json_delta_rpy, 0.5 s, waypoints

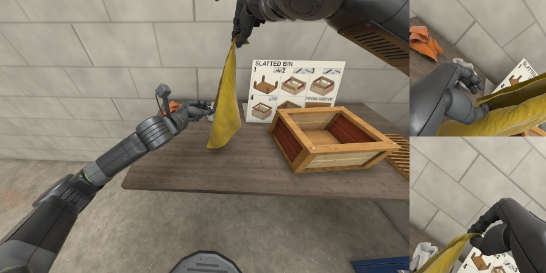R 579 -59 402, 59 9 -80, 79 12 60, 0, tips 13 36 125, 24 46 124, 8 49 126, -10 43 56, -22 42 51. L 579 9 195, 39 -90 -19, -90 -42 14, 27, tips 15 -26 124, 24 -68 125, 6 -68 125, -10 -40 66, -22 -39 60. Base. Head 3 35. Camera 163 4 468, 71 4 -70, 5 -100 -1

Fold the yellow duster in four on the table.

{"right": {"position": {"x": -0.2, "y": 0.0, "z": 0.2}, "thumb": {"thumb_x": 3.9, "thumb_y": 22.6, "thumb_z": -8.6}, "index": {"index_x": -4.1, "index_y": -8.8, "index_z": -3.2}, "middle": {"middle_x": -3.6, "middle_y": -11.0, "middle_z": -6.2}, "ring": {"ring_x": -0.6, "ring_y": -0.4, "ring_z": 0.5}, "little": {"little_x": 0.5, "little_y": -0.4, "little_z": 0.5}}, "left": {"position": {"x": 6.4, "y": -13.5, "z": -2.7}, "rotation": {"roll": 0.0, "pitch": 0.0, "yaw": 0.1}, "thumb": {"thumb_x": 0.1, "thumb_y": 0.2, "thumb_z": 0.0}, "index": {"index_x": -0.3, "index_y": -0.1, "index_z": 0.6}, "middle": {"middle_x": 0.0, "middle_y": -0.2, "middle_z": 0.1}, "ring": {"ring_x": 0.6, "ring_y": -0.1, "ring_z": 0.2}, "little": {"little_x": 0.3, "little_y": -0.2, "little_z": 0.5}}, "base": {"forward": 0.0, "left": -0.1, "turn_left": 0.0}, "head": {"pan": 0.1, "tilt": 0.0}}
